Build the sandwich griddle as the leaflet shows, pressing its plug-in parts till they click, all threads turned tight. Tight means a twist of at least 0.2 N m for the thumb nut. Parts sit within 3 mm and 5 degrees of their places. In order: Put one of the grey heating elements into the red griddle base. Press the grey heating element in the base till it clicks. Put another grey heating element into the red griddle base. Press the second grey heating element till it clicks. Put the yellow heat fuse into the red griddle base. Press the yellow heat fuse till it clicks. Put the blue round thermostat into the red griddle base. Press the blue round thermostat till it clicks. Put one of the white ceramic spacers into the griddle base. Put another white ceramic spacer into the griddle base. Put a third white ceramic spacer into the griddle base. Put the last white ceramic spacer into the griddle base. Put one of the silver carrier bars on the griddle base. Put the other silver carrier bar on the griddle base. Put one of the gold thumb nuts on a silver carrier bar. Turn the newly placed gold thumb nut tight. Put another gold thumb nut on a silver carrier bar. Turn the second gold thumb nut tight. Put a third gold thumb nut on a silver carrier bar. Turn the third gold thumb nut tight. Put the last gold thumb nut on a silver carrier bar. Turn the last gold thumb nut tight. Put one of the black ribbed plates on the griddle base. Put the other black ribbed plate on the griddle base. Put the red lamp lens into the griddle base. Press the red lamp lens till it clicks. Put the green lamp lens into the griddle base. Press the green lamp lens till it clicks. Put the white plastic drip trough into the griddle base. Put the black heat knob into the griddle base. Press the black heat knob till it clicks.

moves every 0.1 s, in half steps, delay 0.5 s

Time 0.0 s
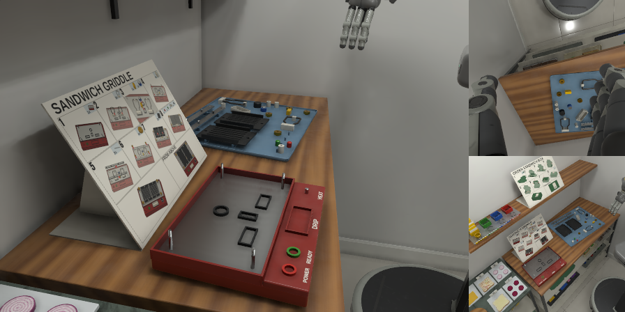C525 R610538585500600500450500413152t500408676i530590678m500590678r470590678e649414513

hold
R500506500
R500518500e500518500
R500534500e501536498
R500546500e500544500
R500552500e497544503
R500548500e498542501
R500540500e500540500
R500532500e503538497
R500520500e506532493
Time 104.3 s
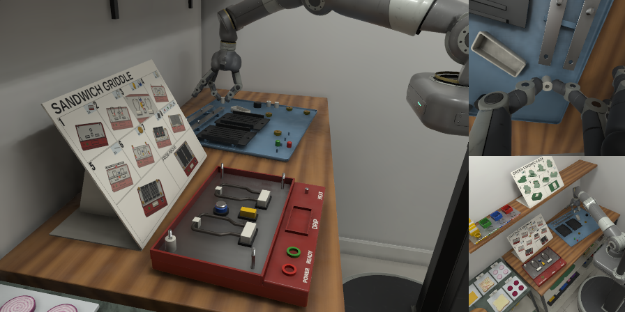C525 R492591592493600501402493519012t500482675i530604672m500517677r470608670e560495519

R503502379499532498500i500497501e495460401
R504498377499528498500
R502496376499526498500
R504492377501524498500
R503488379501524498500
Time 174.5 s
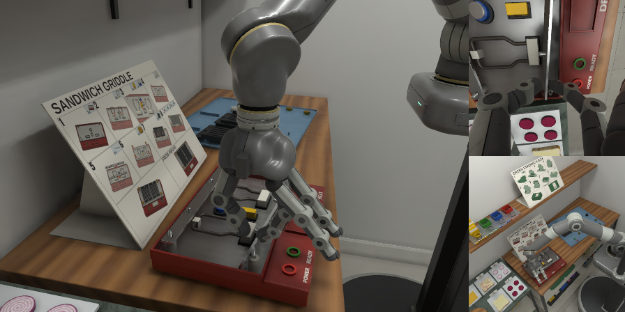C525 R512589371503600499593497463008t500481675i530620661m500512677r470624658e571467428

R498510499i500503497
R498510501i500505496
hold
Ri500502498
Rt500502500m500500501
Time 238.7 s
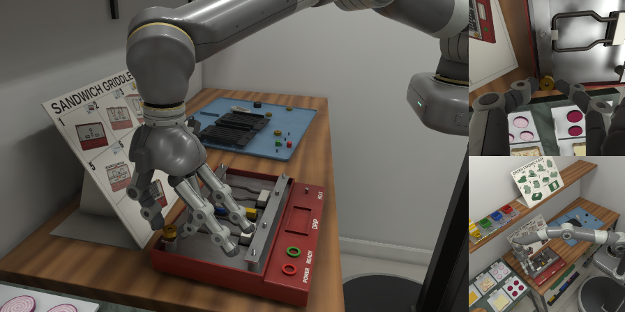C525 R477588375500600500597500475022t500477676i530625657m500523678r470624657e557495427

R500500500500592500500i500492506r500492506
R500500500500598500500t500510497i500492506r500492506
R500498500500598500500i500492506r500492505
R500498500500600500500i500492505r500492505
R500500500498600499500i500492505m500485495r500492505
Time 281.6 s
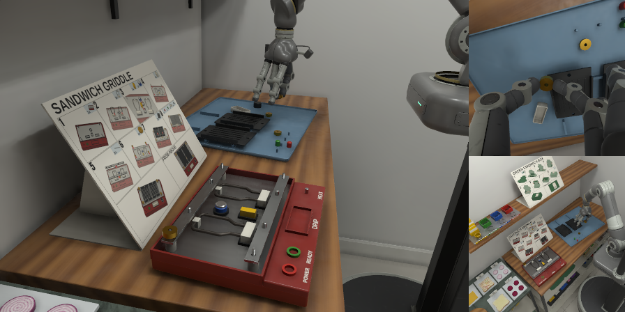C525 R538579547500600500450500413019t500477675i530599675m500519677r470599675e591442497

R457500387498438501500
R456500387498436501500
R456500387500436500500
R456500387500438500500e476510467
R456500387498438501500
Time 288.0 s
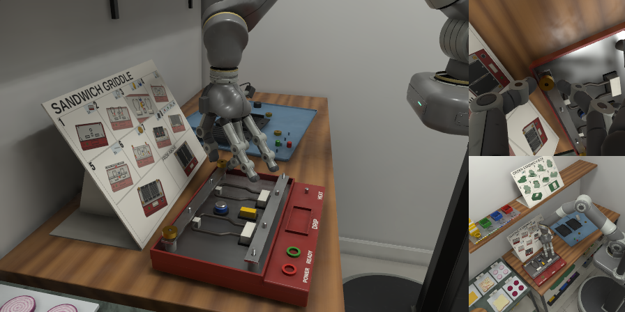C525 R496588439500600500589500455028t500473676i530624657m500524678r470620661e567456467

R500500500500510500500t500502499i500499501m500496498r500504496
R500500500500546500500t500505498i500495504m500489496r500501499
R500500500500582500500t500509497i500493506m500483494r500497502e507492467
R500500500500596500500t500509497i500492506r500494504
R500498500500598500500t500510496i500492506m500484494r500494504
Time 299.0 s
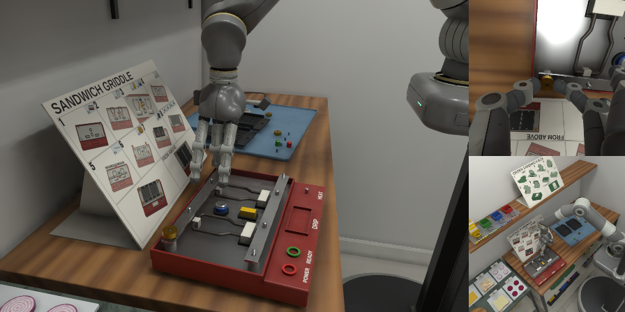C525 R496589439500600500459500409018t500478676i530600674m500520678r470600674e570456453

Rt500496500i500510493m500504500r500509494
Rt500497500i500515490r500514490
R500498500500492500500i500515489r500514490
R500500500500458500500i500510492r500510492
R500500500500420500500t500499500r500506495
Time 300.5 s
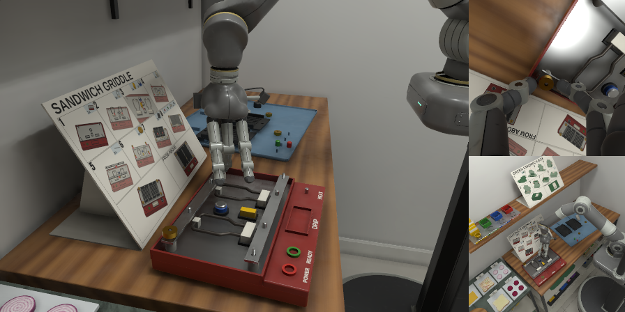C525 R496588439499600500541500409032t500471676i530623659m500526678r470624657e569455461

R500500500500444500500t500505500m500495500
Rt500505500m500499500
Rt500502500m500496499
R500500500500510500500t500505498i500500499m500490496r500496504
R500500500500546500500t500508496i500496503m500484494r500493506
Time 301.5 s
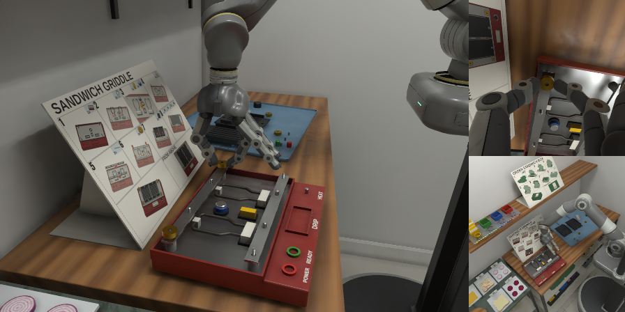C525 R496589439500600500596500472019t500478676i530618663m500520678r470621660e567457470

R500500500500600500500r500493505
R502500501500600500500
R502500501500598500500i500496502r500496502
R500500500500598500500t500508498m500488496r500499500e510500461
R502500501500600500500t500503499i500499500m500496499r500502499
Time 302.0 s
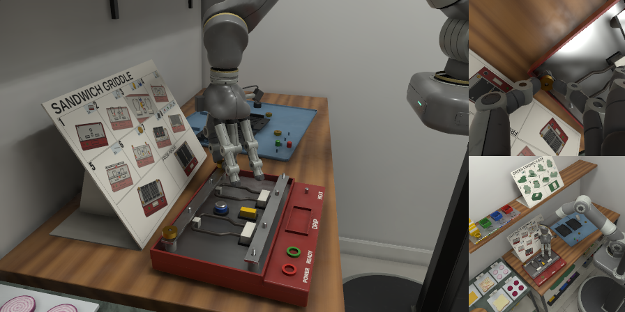C525 R496589439500600500524500403018t500478675i530608670m500519678r470608670e569456461

R502498501500592500500t500499500i500503499m500501500
R500500500500558500500t500498500m500502500
R500500500500514500500t500497500m500503500
R502500501500460500500t500496500m500504500
R502500501500418500500t500496500i500502498
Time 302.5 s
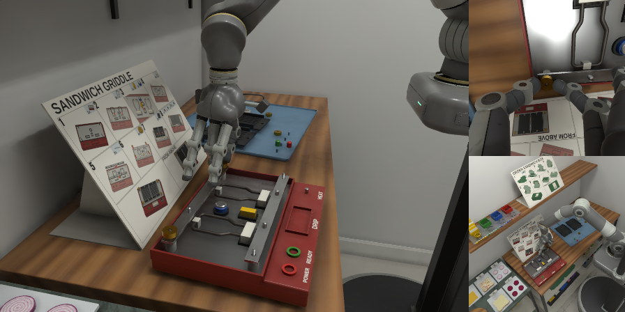C525 R496589439500600501435500424019t500478676i530605671m500520678r470607671e571456451

R499498502500400500500i500505496r500506495
R498498499500398500500i500514489m500502500r500510492
R498498499500400500500r500509494e494500530
R500498500500400500500i500512491r500516487
R502500501500400500500i500506495r500513490
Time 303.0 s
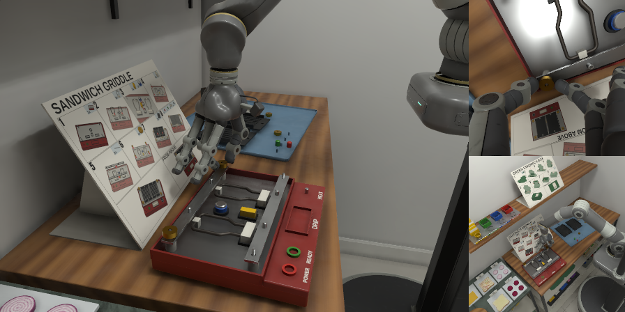C525 R496589439500600501447500415028t500473676i530607671m500525678r470606671e571456452

R499502502500400500500i500505496
R500502500501400498500i500505496r500504496
R500500500501400498500t500504500i500508493m500495500
R500500500500400500500t500505500
R500500500500408500500m500495500
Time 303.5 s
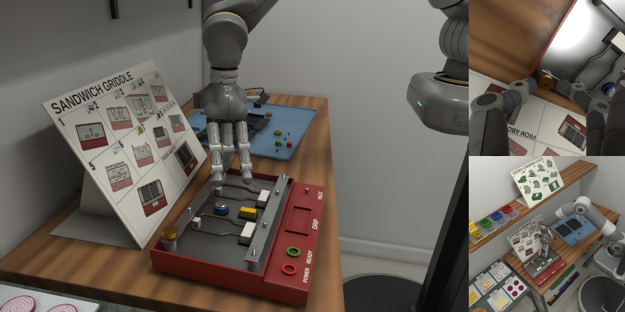C525 R496588439499600500540501408031t500472676i530617664m500526678r470621661e569456461

R500500500500444500500t500505500m500495500
Rt500505500m500499500
Rt500502499i500502498m500494498r500499501
R502502501500512500500t500505497i500499501m500487495r500496504e503498490
R502502501500546500500t500507497i500494505m500485494r500493506
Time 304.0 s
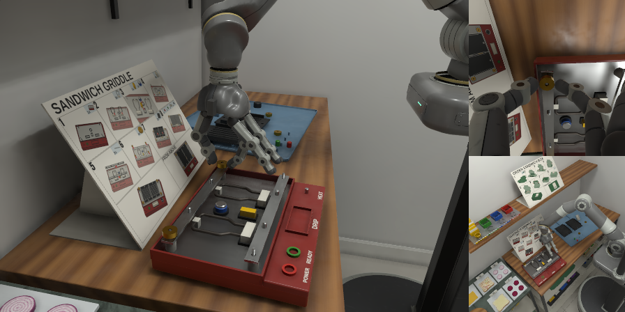C525 R496588439500600501598500479023t500476676i530622660m500522678r470624657e567458471

R500500500500580500500i500492507m500487495r500492506
R500500500500596500500t500509497i500491507m500486495r500492506
R500500500500600500500t500510497i500493505m500485495r500492506
R500500500499600502500i500495503r500492505
R500500500499600502500i500497502r500492505e508494463
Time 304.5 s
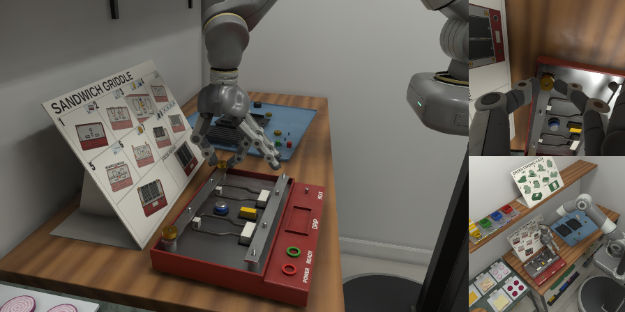C525 R496589439500600501596501472019t500477675i530620661m500520678r470621660e567457469

R500500500500600500500r500492505
R500500500500598500500r500492505
R500500500500598500500r500492505
R500500500500600500500t500507498i500502499m500489496r500495503
R500500500500600500500t500502499i500501500m500496499r500501499
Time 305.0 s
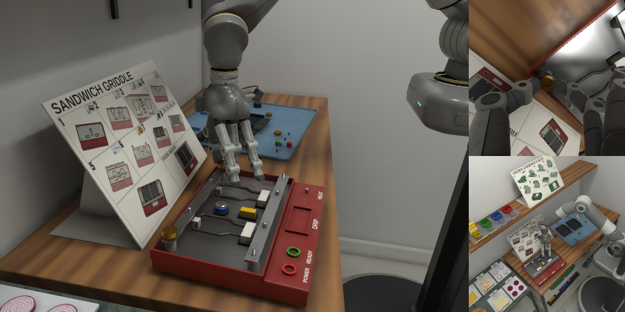C525 R496589439499600500534501406018t500478675i530605672m500520678r470608669e569456461

R502500501499592502500t500499500i500499500m500501500r500505497e509502465
R502500501499556502500t500498500i500499501m500502500
R500500500500518500500t500497500m500503500
Rt500496500m500503500
Ri500504497m500504500r500502499
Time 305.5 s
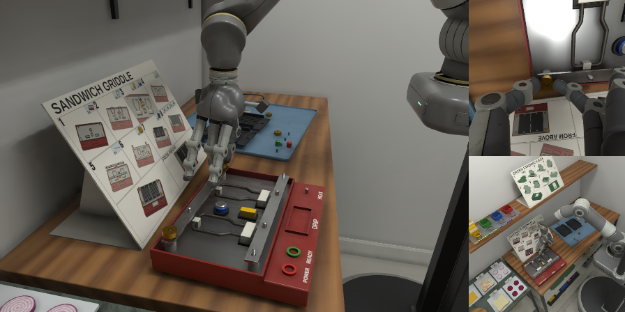C525 R496589439500600501435500424020t500477675i530606671m500520678r470600674e570456451

Ri500509494r500507496
R502498501500492500500i500510493r500513491
R502500501500458500500t500499500i500517488r500515490
R500500500500420500500i500513491r500512491
R499498502500402500500i500509493r500508494
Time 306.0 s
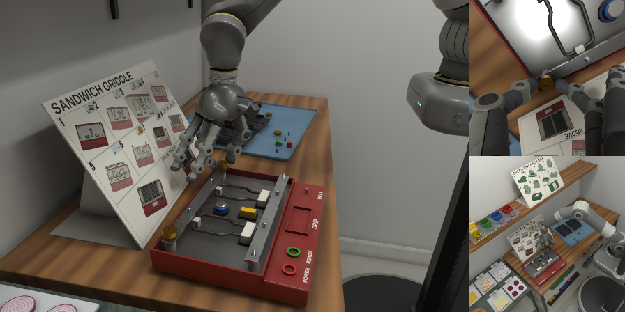C525 R496589439500600501424500435028t500473676i530603674m500525678r470604671e571456448

R499498502500400500500i500506495
R500498500500400500500i500507494r500502498e492500529
R498498499501400498500r500501499
R500500500501400498500
R499502502500400500500
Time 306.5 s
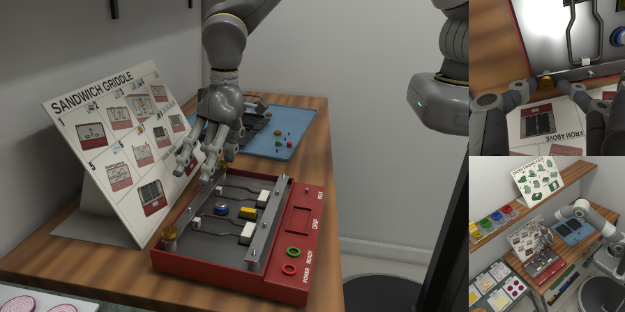C525 R496589439499600501465500406031t500472676i530617663m500526678r470622659e570455454

R502502501500400500500i500501499
R500500500500400500500t500504500m500495500
R500500500500400500500
R500500500500408500500t500504500m500495500
R500500500500444500500t500504500m500494500
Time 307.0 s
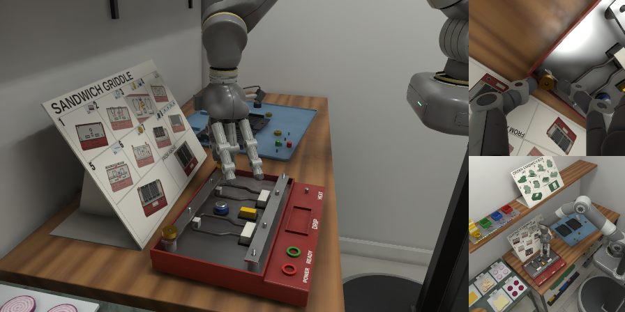C525 R496588439500600501557501418031t500472676i530624658m500526678r470624657e568456463

Rt500504500m500499499
Rt500501500m500496499
R500500500500512500500t500504498i500497503m500490496r500496503
R500500500500546500500t500508497i500493506m500483494r500493506
R500500500500582500500t500509496i500493506m500483493r500492506e506494469
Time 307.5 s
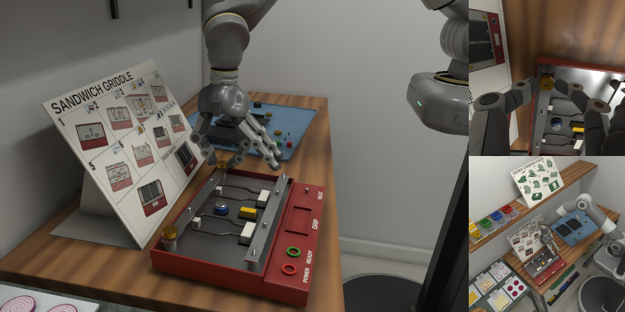C525 R496588439499600500599501487023t500476676i530625657m500522679r470624657e567457471

R500500500500596500500t500509497i500492506m500483494r500492506
R500500500500598500500t500509497i500492506r500492506
R500500500500600500500i500492506r500492505
R500500500500600500500i500492505r500492505
R500500500500600500500i500492505r500492505
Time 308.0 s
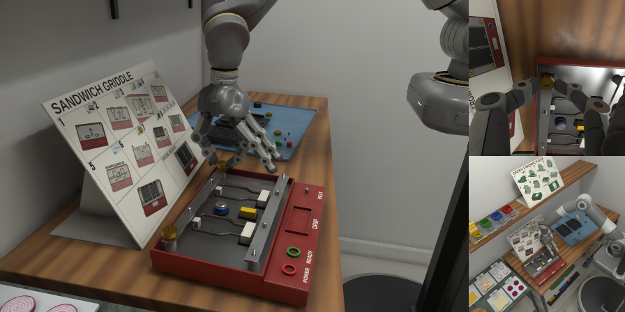C525 R496589439499600500589501455020t500477675i530619662m500520678r470618662e567457468

R499500502499600502500i500493504r500492505e508496463
R499500502499600502500i500493504r500492505
R502500501500598500500t500507498i500496502m500488496r500495503
R500500500500598500500t500502500i500501499m500496499r500502499
R500500500500592500500t500499500i500504498m500501500r500505497
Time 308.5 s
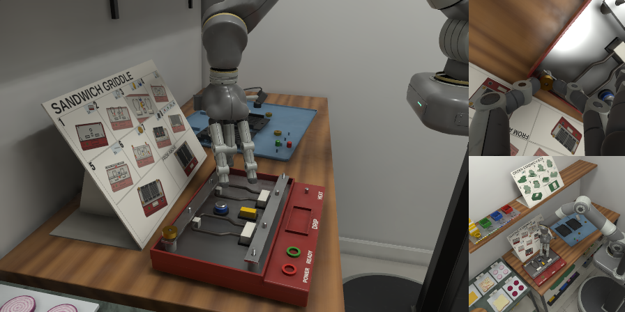C525 R496589439500600501515501401019t500477675i530607670m500520678r470606670e569456459

R502500501500558500500t500498500i500504498m500502500
R502500501500514500500t500497500m500503500
R499500502500460500500t500496500m500503500
R499500502500418500500t500497500e495498526
R500500500500402500500i500508495m500503500r500509495
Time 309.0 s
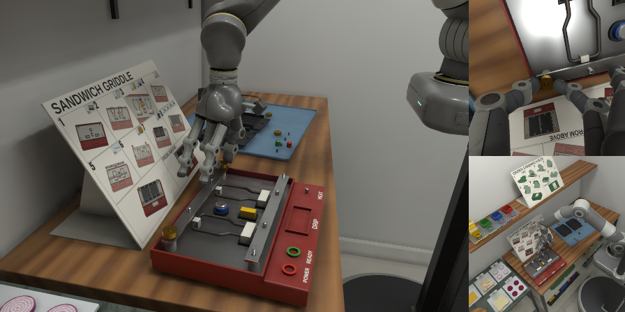C525 R496588439500600501426500433022t500476676i530605672m500521678r470603673e571456450

R501498498500398500500i500513491r500514490
R500498500500398500500i500513491r500513491
R499498502500400500500i500511491r500509492
R499500502500400500500t500499500i500507494r500508493
R500500500501400498500r500508493
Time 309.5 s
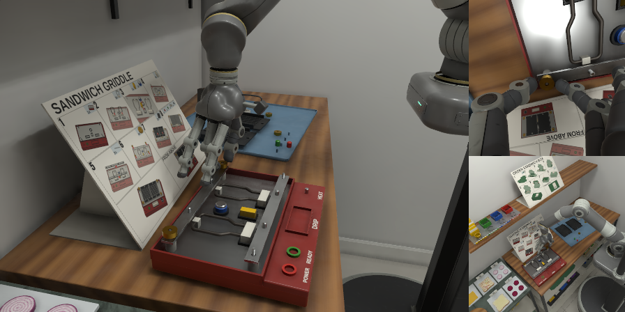C525 R496589439500600501464500407029t500472676i530607670m500525678r470607670e570455453

R500502500501400498500i500503498r500506494e493506525
R500502500500400500500t500504500m500495500
R501502498500400500500t500505500m500494500r500503497
R500500500500408500500t500505500m500494500
R499500502500444500500t500505500m500494500
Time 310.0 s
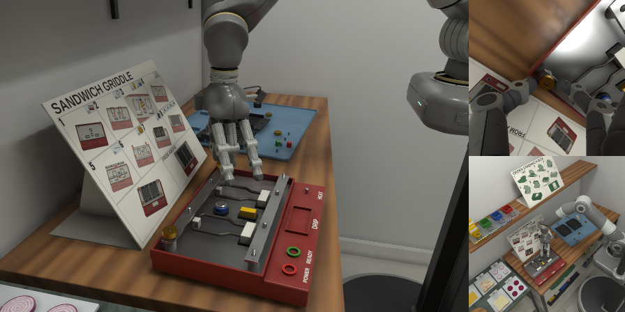C525 R496588439500600501557501418032t500471676i530623658m500526678r470620662e568456464

Rt500505500m500499499
R500500500t500501499m500496498
R500500500500510500500t500505498i500499501m500490496r500502498
R500500500500546500500t500508497i500495504m500483494r500497502
R500500500500582500500t500510496i500491507m500482493r500494505
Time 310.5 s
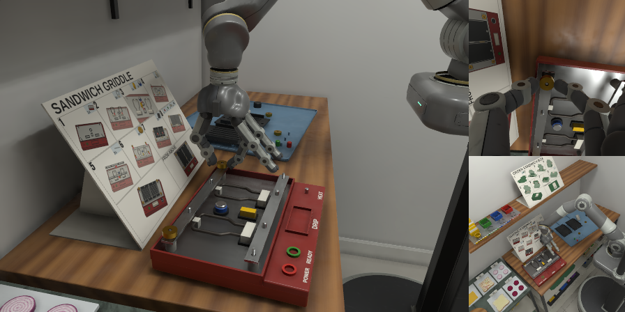C525 R496589439499600500599501486022t500476676i530623658m500522679r470621660e567458471

R500498500500596500500i500492506m500483494r500493505
R500498500500598500500i500492506r500495503
R500500500500600500500i500492505r500496502
R500500500499600502500t500509497i500492505e508494463
R500498500499600502500i500492505r500503498
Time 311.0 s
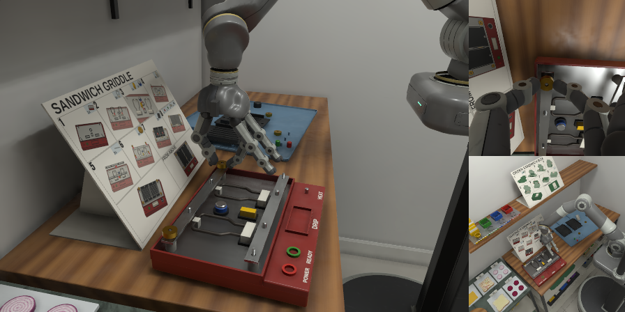C525 R496589439500600501585501447018t500478675i530617664m500519678r470614666e567457468

R500498500500598500500i500492505
R499500502500598500500i500492504
R499500502500600500500t500507498i500497502m500488496r500503498
R502500501500600500500t500502500i500502499m500496499r500501500
R502500501500592500500t500499500i500505497m500501500r500499500e510502463
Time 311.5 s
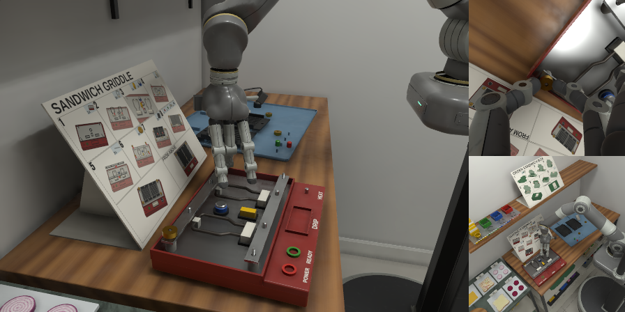C525 R496589439499600500515501401018t500478675i530606671m500519678r470604673e569455459

R502500501500556500500t500498500m500502500
R500500500t500497500m500503500r500498501
Rt500496500m500504500r500497502
Rt500495500i500510494m500505500r500509495
Rt500497500i500514490r500515490
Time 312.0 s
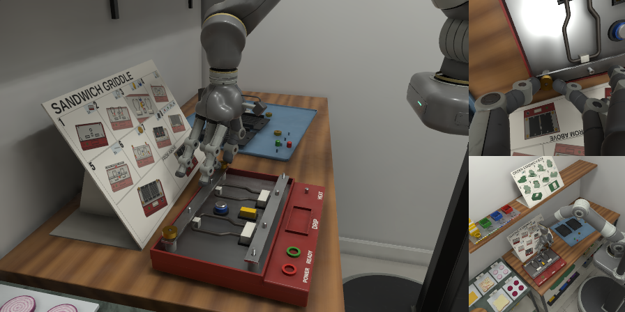C525 R496589439500600501429500429020t500477676i530602673m500520678r470604673e571456449

R502500501500494500500i500515489r500512492
R502500501500458500500i500511492r500512490
R500498500500418500500i500507494r500509492
R499498502500402500500r500508493
R499498502500400500500i500502498
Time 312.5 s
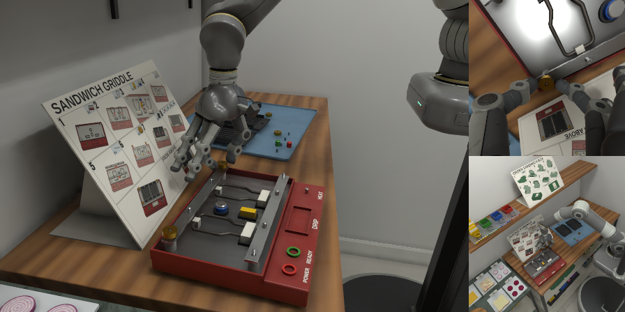C525 R496589439500600501424500435031t500472676i530612667m500526678r470611669e571456448

R500498500500400500500
R498498499500400500500
R500500500500400500500e493504527
R500502500501400498500
R500502500501402498500
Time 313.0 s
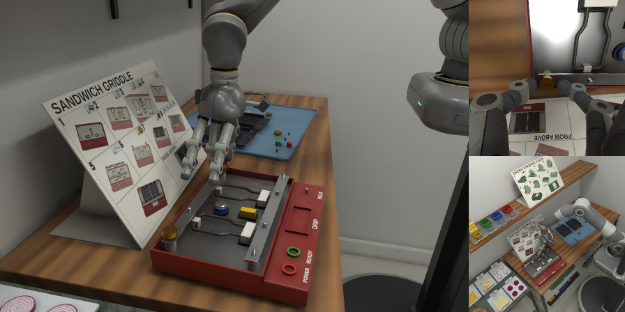C525 R496589439500600501484501401032t500472676i530624658m500527678r470624658e570455456

R500500500500402500500t500504500m500495499
R500500500500400500500t500505500m500494499
R500500500500408500500
R500500500500444500500t500505500m500495500
Rt500505500m500501500
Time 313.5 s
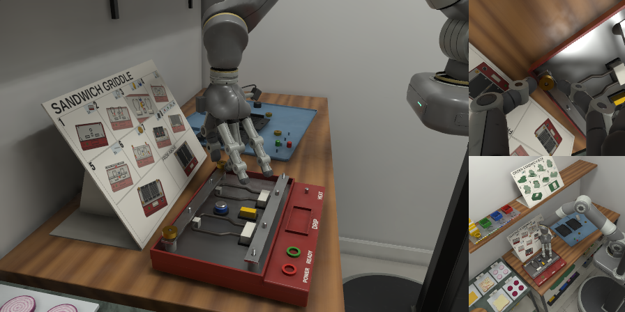C525 R496589439500600501572501431032t500472676i530624657m500527679r470625657e568456465

Rt500501500m500499500
R500502500500510500500t500503499i500498502m500493498r500498502
R500502500500546500500t500507497i500494505m500487496r500493506
R500500500500582500500t500509496i500493506m500485494
R500500500500598500500i500492506r500492506
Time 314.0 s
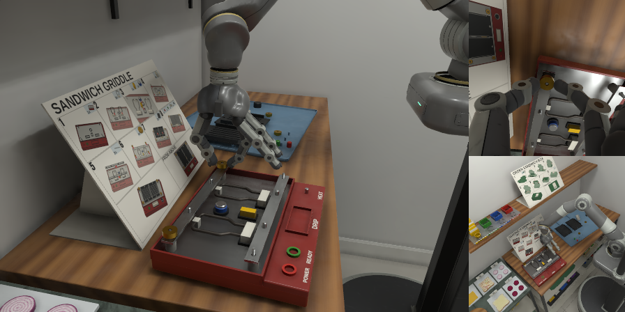C525 R496589439499600501599501487021t500477676i530624657m500521678r470625657e567458471

R500500500498600499500t500510497i500492506m500485495r500492506e508492463
R500500500499598502500i500492506r500492506
R500500500500598500500i500492505r500492505
R502500501500600500500i500492505r500492505
R502500501500600500500i500492505r500492505
